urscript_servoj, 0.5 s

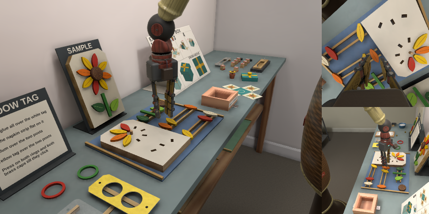R joints -24 40 22 88 0 30 -132, 588 252 81, 0 0 -100, 39 92 0, 29. Torso joints 327. Camera 68 814 465, 62 -66 -43, -74 -68 -3
servoj([-0.4248, 0.6948, 0.3877, 1.5305, -0.0079, 0.5211, -2.3086])
rq_move(199)
set_torso([0.327])

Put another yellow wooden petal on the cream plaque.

servoj([-0.3742, 0.6973, 0.4152, 1.5539, -0.0232, 0.4720, -2.5329])
